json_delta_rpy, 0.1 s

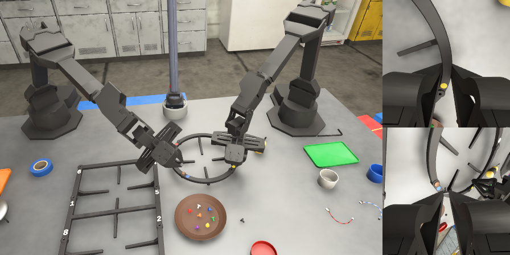R 356 27 78, -8 60 -79, -55 64 54, 8. L 308 196 22, 3 1 -100, 28 96 2, 11. Camera 862 51 620, -78 1 -63, 2 100 0

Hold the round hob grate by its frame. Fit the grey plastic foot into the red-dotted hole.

{"right": {"position": {"x": -7.9, "y": -0.6, "z": 0.3}, "rotation": {"roll": 1.2, "pitch": -1.8, "yaw": 3.5}, "grip": 0.06}, "left": {"grip": 0.10}}
